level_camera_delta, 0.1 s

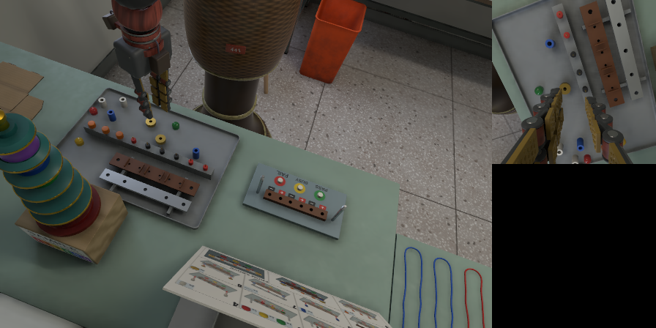R -130 552 480, 0 100 1, -59 1 -81, 28. Base. Camera 743, 11 84 53, 99 -13 0

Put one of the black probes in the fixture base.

R503521491499481500500 B500500500
